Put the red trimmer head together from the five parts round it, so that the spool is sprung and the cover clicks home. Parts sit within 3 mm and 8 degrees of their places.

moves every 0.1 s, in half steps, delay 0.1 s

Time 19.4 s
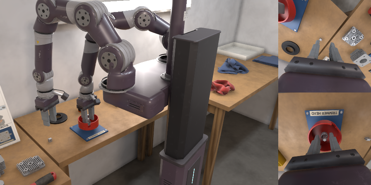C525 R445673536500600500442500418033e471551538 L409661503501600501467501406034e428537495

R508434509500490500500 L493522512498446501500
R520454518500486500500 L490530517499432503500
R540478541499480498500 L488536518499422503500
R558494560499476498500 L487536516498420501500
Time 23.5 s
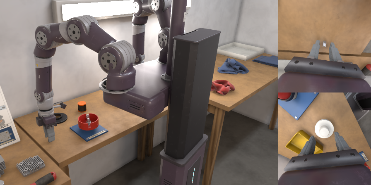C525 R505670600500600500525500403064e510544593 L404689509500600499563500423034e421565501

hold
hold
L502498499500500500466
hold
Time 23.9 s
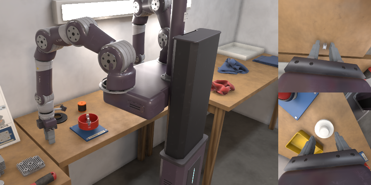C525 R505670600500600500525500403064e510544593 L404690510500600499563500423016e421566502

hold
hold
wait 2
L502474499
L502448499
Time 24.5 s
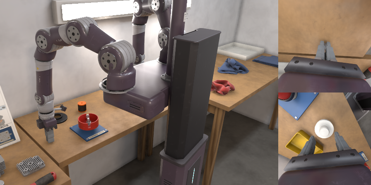C525 R505670600500600500525500403064e510544593 L404690509500600499563500423009e421564501

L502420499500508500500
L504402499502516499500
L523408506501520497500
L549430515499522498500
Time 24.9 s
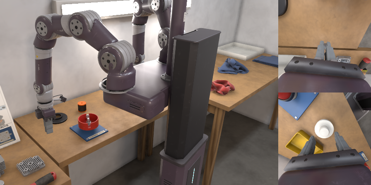C525 R505670600500600500525500403064e510544593 L404672510499600501557501418010e425546500

L580462528499524498500
L605488537499524498500
L620500541500524500500
L619504540502524499500
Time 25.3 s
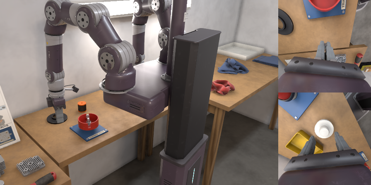C525 R505670600500600500525500403064e510544593 L423665516499600499542500409009e437540510

L607504533502522499500
L590504526500518500500
L567504517499512498500
L544502511499508498500
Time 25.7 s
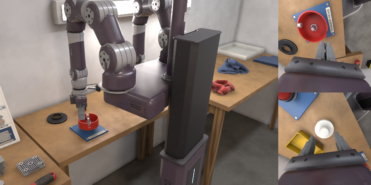C525 R505670600500600500525500403064e510544593 L444666524499600500528500404009e449539520

L521500505
L507500500
hold
hold
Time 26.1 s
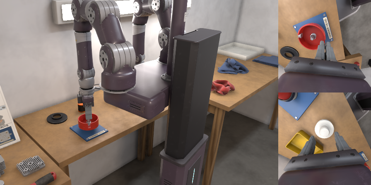C525 R505670600500600500525500403064e510544593 L448666525500600500526500403009e451540521

hold
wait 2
L501514497
L501526497
L499526498
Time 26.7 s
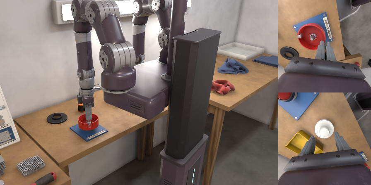C525 R505670600500600500525500403064e510544593 L448668525500600500526500403009e450543522

L501520497
L501518497
L502516499
L501510497
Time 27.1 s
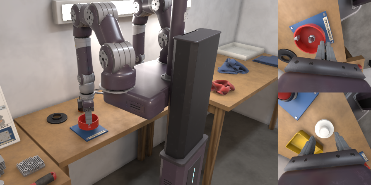C525 R505670600500600500525500403064e510544593 L448673525500600500526500403009e449547523

hold
hold
hold
R502516499 L501508497
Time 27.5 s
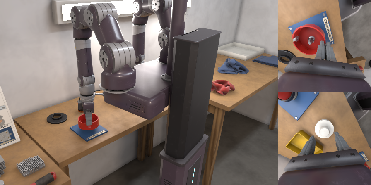C525 R505670600500600500525500403064e510544593 L448674525500600500526500403009e449547524

R503534501502498499500 L501516497
R503544501 L501518497
R502544499 L501516497
R501538497 L499512496
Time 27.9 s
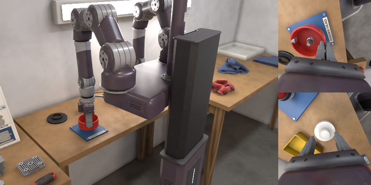C525 R506678600501600500526500403064e511553593 L448677525500600500526500403009e449551524

R501530497 L501506494
R501516497
R501504497
hold
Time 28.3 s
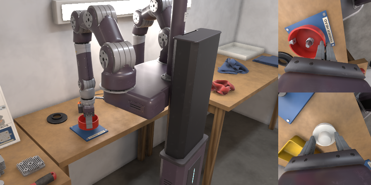C525 R506684600500600500526500403064e511557592 L448679525500600500526500403009e448552525

R501498497500500500475 L501500494500502500511
hold
hold
hold
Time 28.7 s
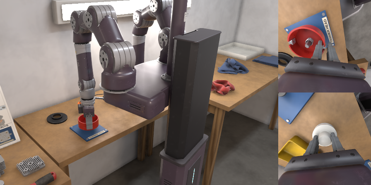C525 R506684600500600500526500403042e511558593 L448679525500600500525500403020e448552524

hold
hold
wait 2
R499476498 L500476500
R499452498 L500452500
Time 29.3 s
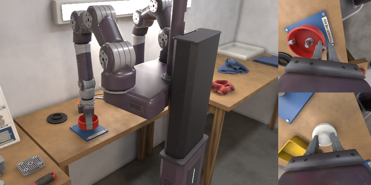C525 R506683600501600500526500403042e511556593 L448678525500600500525500403020e449550524

R502426499 L501436497500504500500
R499408496 L498432494500510500500
R488410486 L484444487500518500500
R472428473 L463464477500526500500
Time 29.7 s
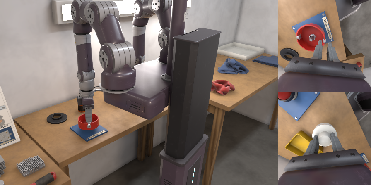C525 R505664600500600500526500403042e510538591 L447664524500600500518501402020e450537519

R444460453 L432480461499534498500
R422486435 L409490448499540498500
R410498426 L398494439500542500500
R407502421 L396494440500542500500
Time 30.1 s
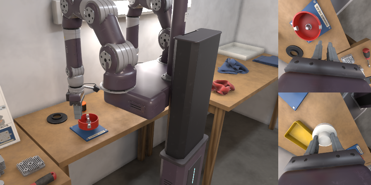C525 R492659590501600500526500403042e496533581 L432661515500600500493500400020e436535508

R409504419 L408492447500540500500
R413506422 L422492456500534500500
R415506422 L441494470502524499500
R414508421 L459496479500516500500
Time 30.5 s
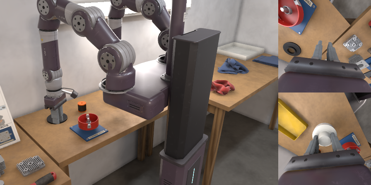C525 R468660571501600501526500403042e479534567 L412660504501600500465500406020e425535498

R414508421498500501500 L479498487
R414506423 L495498496501502502500
R419502432
R434502443
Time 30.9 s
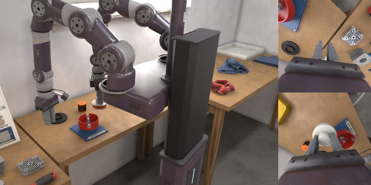C525 R450661555501600501526500403042e472538553 L409660502500600501462501408020e424535496

R452500458
R468500471
R483500485
hold
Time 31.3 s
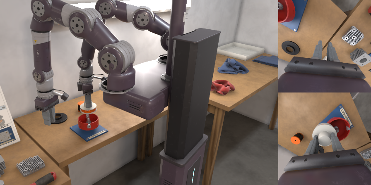C525 R442661549501600500526500403042e470541548 L409660502500600501462501408020e424535496

hold
hold
hold
hold
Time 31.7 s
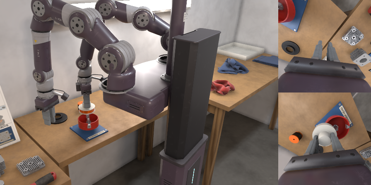C525 R442661549501600500526500403042e470541548 L409660502500600501462501408020e424535496

R504498502 L504498502
hold
hold
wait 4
R509500484
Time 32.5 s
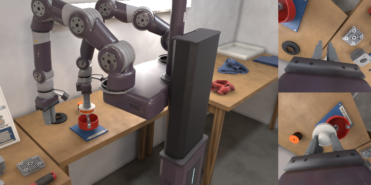C525 R442661549501600500526500403042e470541548 L409660503500600501462501408020e424535496

R513500467
R516500453
R517504447
R513514459
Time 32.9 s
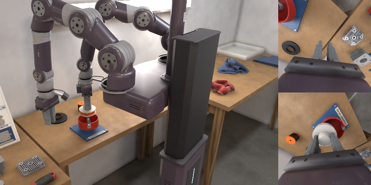C525 R444662541501600500526500403042e471541541 L409660503500600501462501408020e424535496

R509522477 L501498502
R504526492
R504526499
R503524501
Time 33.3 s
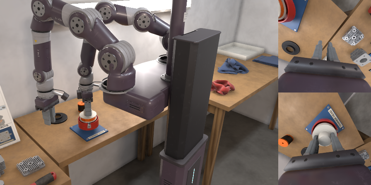C525 R445667537501600500526500403042e469546539 L409660503500600501462501408020e424535496

R503518501
R503510501
hold
hold
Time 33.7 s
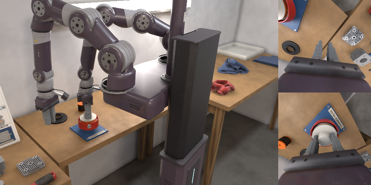C525 R445670536500600500526500403042e468548538 L409660503500600501462501408020e424535496

hold
R503504501
R503512501
R503514501
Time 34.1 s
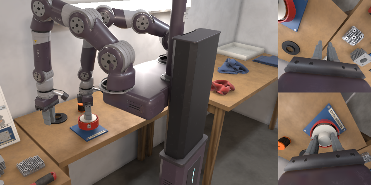C525 R445672536500600500526500403042e468550538 L409660503500600501462501408020e424535496

R503508501500500500514
hold
hold
hold
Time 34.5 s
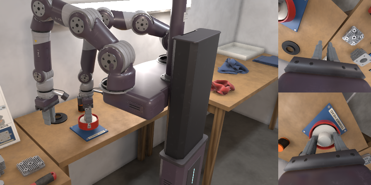C525 R445674536501600500526500403056e468551538 L409660503500600501462501408020e424535496

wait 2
R503478501
R503458501
R504442502
R507438507 L502498503498500501540
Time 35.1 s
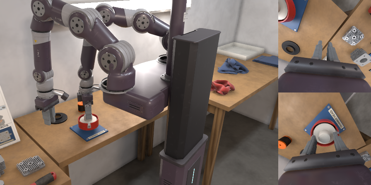C525 R445664537500600500526500403056e470544539 L409660503500600500462500407022e424535496

R517454522 L500500517498500501540
R532476543 L494506538500500500539
R549492568 L490512563
R560498585 L485516585
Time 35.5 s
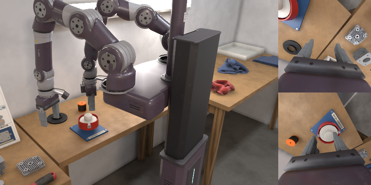C525 R453660548500600500526500403056e473536546 L407662513500600500462500407076e425538502

R566498593 L483520599
R570498595e512490581 L482522604e507524532
R570500595 L482522604e516550555
R566500590 L480522606498500501500
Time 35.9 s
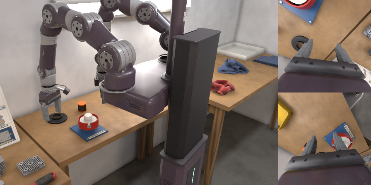C525 R466660566500600500526500403056e476534563 L403667533500600500462500407076e428547514

R559500579 L480522606
R548498567e542500558 L479518601e506536527
R534498550 L484518586
R520496533 L487516569
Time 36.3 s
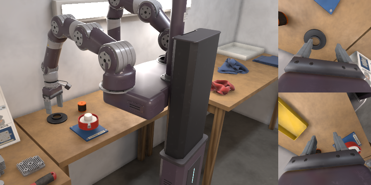C525 R477660581500600500526500403056e484534577 L399671554500600499462499407076e431560524

R508496516 L489510551
L494506533
L497502517
R499498498501500502500
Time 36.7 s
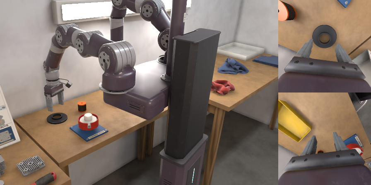C525 R478660583500600500526500403056e486534578 L397673562500600499462499407076e432568527

hold
hold
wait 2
L501498497
R501498497 L499498496
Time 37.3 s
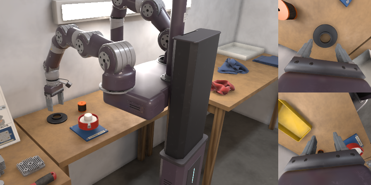C525 R478660583500600500526500403056e486534578 L397673562500600499462500407076e432568527

hold
hold
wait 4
L503518498
L502540496
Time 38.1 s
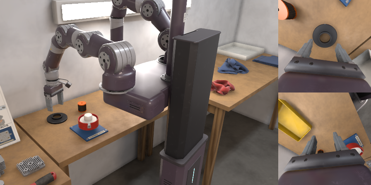C525 R477660583500600500526500403056e486534578 L397675562500600499462500407076e432569527

L504552495
L502552496
L502544496
L501532497
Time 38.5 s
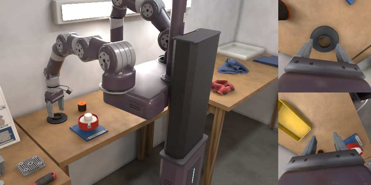C525 R477660583500600500526500403056e486534578 L397685562501600499462499407076e432580526

L502516499
hold
L502500499501500502473
hold
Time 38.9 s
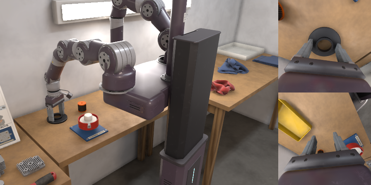C525 R477660583500600500526500403056e486534578 L397688562500600500462500407076e432583526

hold
hold
hold
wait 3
L502478499
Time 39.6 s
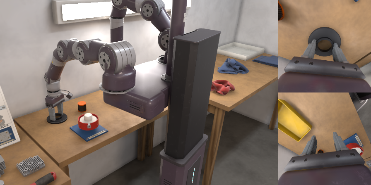C525 R477660583500600500526500403056e486534578 L397688562500600500462500407055e432583526

L502452499
L502420499
L505398497
L515394494
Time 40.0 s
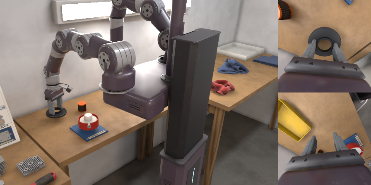C525 R477660583500600500526500403056e486534578 L397670562499600500462500407055e432566527

L530404491
L562436484
L592466478
L612488472
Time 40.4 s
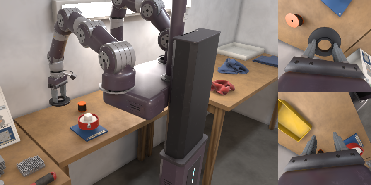C525 R477660583500600500526500403056e486534578 L409659559499600500462500407055e438547527

L622502470
L622506470
L618506470
L605506472
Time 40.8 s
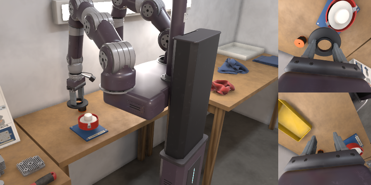C525 R477660583500600500526500403056e486534578 L435660553499600500462500407055e450539530

L586504477
L562504482
L543502488
L523500491
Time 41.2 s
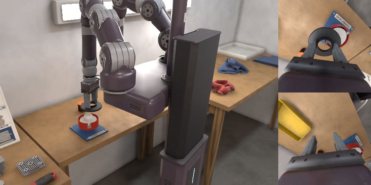C525 R477660583500600500526500403056e486534578 L450661549500600500462500407055e457537533

hold
hold
hold
hold
L502498499
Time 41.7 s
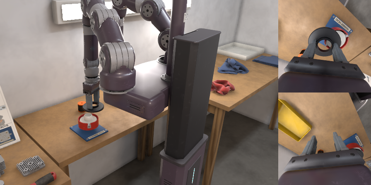C525 R477660583500600500526500403056e486534578 L450661549500600500462500407055e458537533

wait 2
L496500483
L489502466
L483502454
L481504448
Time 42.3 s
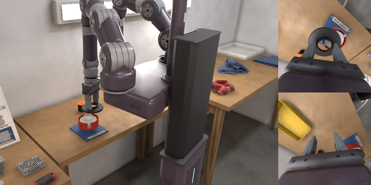C525 R478660583500600500526500403056e486534578 L448662545500600500462500407055e454537531

L486512459e469508497
L492522474e476518504
L498530489e484530508
L501532497e490532510
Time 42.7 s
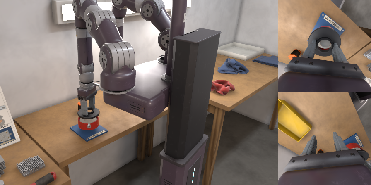C525 R477660583500600500526500403056e486534578 L445666537500600500462500407055e449540531

L500528500e495528511
L502524499e497526509
L501520497e495522506
L502522499e495524506
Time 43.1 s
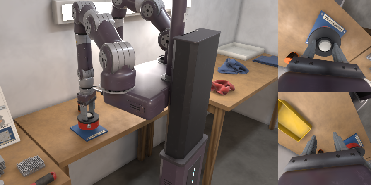C525 R477660583500600500526500403056e486534578 L445671537499600500461499408055e449545533

L500526500
L503526501
L500500500500500500500
hold
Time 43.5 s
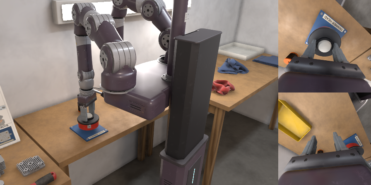C525 R478660582500600500526500403056e485534578 L445672537499600501462500408055e448546533

hold
hold
hold
L501498502
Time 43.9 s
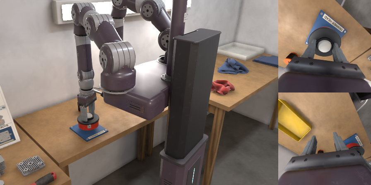C525 R478660583500600500526500403056e486534578 L445672537500600501461501408055e448546533

L501496502
hold
hold
L501496502500500500517
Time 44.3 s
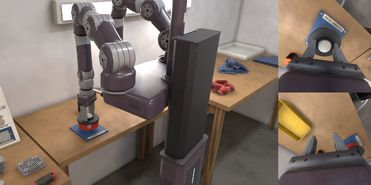C525 R477660583500600500526500403056e486534578 L445672537500600501461501408054e448546533

L501498502
hold
L501496497
L501478497
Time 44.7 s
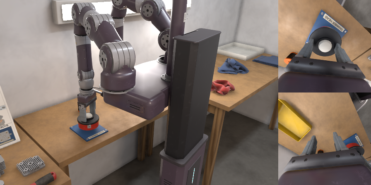C525 R477660583500600500526500403056e486534578 L445672537500600501461501408071e448545533

L502456496
L506432491
L510418483
L519422470
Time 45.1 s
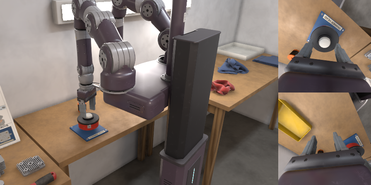C525 R477660583500600500526500403056e486534578 L446659536499600501461501408071e451532528

L524434464
L522452468
L515468475
L507484485
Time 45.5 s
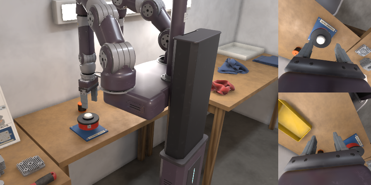C525 R478660583500600500526500403056e486534578 L450648529499600501461501408071e455522521

Le508496487
Le506502491
Le506502491
hold
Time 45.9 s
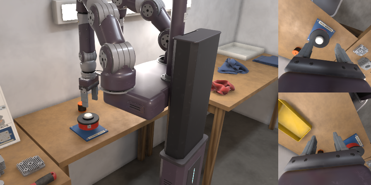C525 R477660583500600500526500403056e486534578 L450647529500600501461500408071e455521521

hold
hold
hold
hold
